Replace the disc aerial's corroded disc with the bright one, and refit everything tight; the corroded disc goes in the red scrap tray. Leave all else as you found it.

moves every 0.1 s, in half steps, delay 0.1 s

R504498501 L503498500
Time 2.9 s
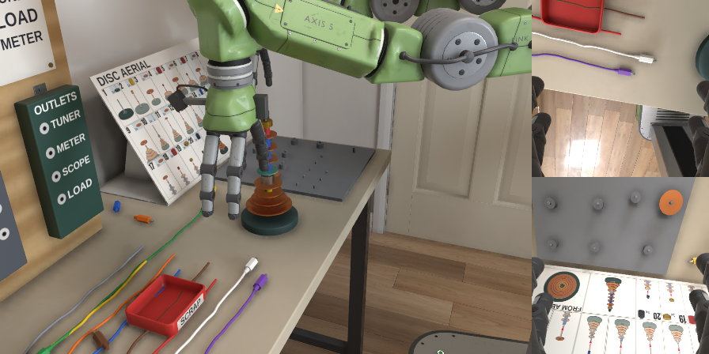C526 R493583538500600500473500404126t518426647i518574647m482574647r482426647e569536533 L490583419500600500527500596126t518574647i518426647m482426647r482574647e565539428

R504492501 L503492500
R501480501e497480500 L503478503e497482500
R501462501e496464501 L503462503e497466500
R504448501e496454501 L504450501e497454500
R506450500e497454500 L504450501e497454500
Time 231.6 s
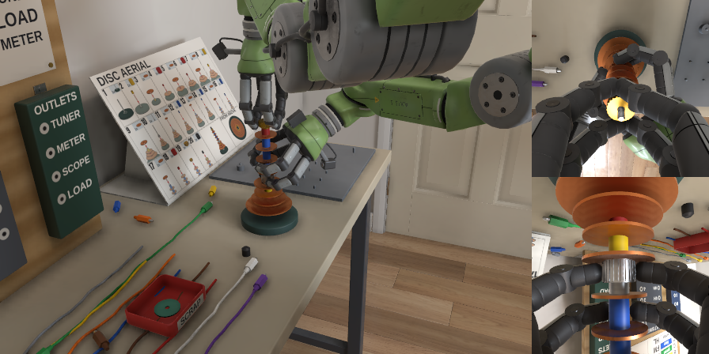C526 R496604468419552471534500406021t518481631i518518631m482515630r482485630e588553424 L500578470500600499542501591000t519502645i518492647m482499644r482508648e518530396

Lt499492496i500518491m500512494
Lt499494497i500515492m500509496r500482491
Lt499505500i500504496m500496500r500495495
Lt500517501i500490499m500483502r500510498
Lt500521501i500485499m500478502r500514498
Lt500517501i500484501m500479503
Lt500508500i500491500r500509500
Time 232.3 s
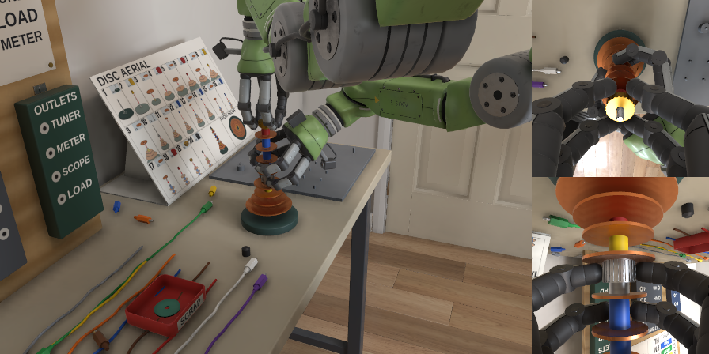C526 R496604468419552471534500406021t518481631i518518631m482515630r482485630e588553424 L500578470500600499541501591015t519516646i518485646m482487646r482515646e518530396

Lt500502500m500496500
Li500499500m500499500
L503498494500494500500
L506498494500484500500
L508498494500476500500
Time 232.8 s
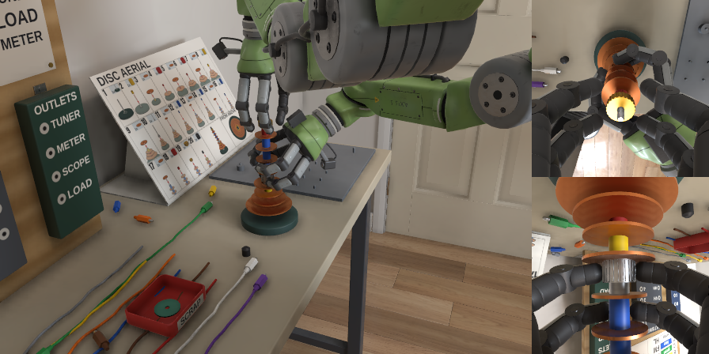C526 R496604468419552471534500406021t518481631i518518631m482515630r482485630e588553424 L500578470500600499538501592032t519524646i518476646m482476647r482524646e518530396

L511498494501472501500
L514498494500472500500
L515498495500474500500
L516496498500474500500
Re497496503 L513498498500472500500e503504503
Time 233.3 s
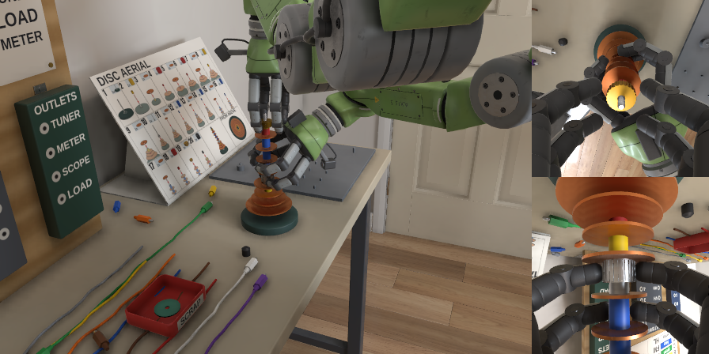C526 R496604468419552471534500406021t518481631i518518631m482515630r482485630e588553424 L504578469500600500515500599032t519524646i518476646m482476647r482524646e520530395

L506498500500478500500
hold
hold
hold
Ri500495498m500499500r500501500
Rt500504498i500492496m500495498r500505498
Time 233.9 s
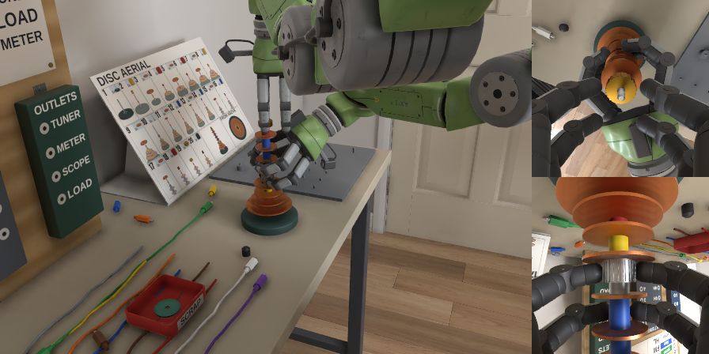C526 R496604468419552471534500406021t518480631i518518631m482515630r482485630e588553424 L505578470500600499503501600032t519524646i518476646m482476647r482524646e520531396

Rt500507497i500488494m500491496r500509496 L501498496
Rt500508496i500486493m500490495r500510495
R501498499i500487493r500507497
Rt500510495i500484491m500494497r500506497
Rt500511495i500483491r500505498
Rr500507496
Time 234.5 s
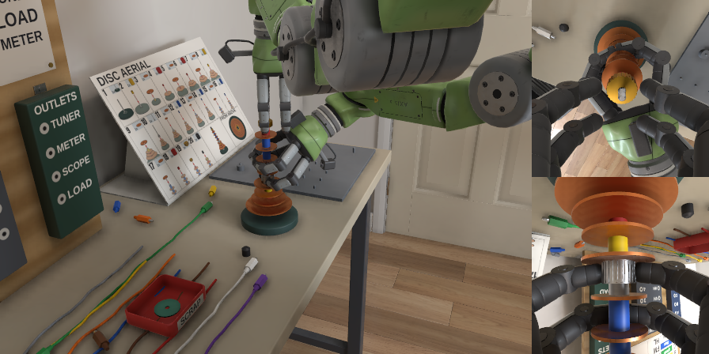C526 R495604468419552471534500406018t518482631i518516630m482506627r482494627e588553424 L505578470500600500503500600032t519524646i518476646m482476647r482524646e520531395

Rm500494496
Rt501510495i500484492m500495497r500505497 Lt500498500i500502500m500503500r500498500
Rt501508496i500486494m500497499r500503499 Lt500496500i500504500m500505500r500496500
Rt501507496i500488494m500498499r500501499 Lt500496500i500505500r500496500
Rt500506497i500489495m500499500r500500499 Lt500496500i500504500m500505500r500496500
Ri500490495m500501500r500499500 Lt500501500i500504500m500505500r500496500
Rt500505498 Li500505500m500505500r500496500
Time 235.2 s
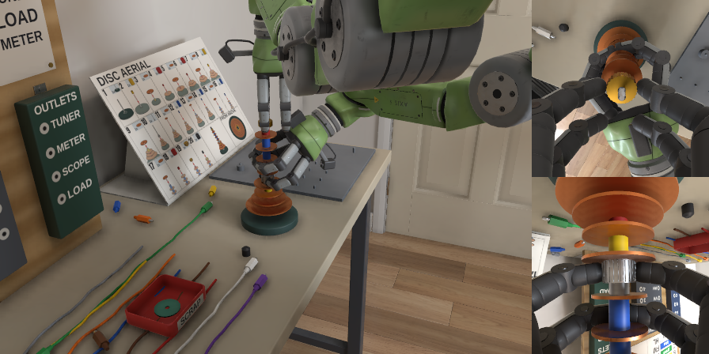C526 R495604468419552471534500406019t519482631i518517631m482507628r482492628e588553424 L505578470500600500503500600024t519521647i518481647m482483647r482519646e520531395

Ri500491496 Li500499500m500505500r500496500
Li500499500m500505500r500496500
Lm500505500r500496500
Lm500505500r500496500
Lm500505500r500496500
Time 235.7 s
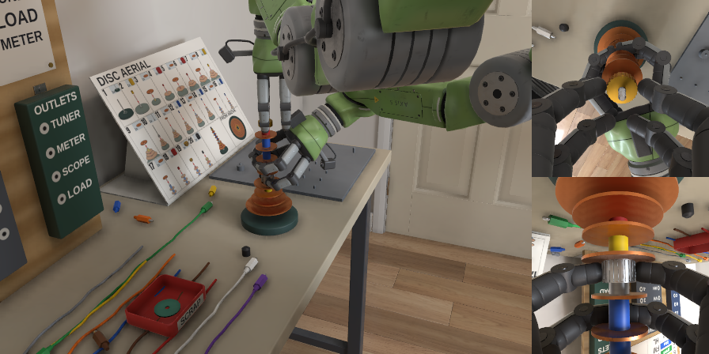C526 R495604468419552471534500406019t519482631i518517631m482507628r482492628e588553424 L505578470500600500503500600026t519522646i518480647m482489647r482514646e520531395

Lm500505500r500496500
Lm500505500r500496500
Lr500495500
Lr500495500
Li500502499m500502499r500499499
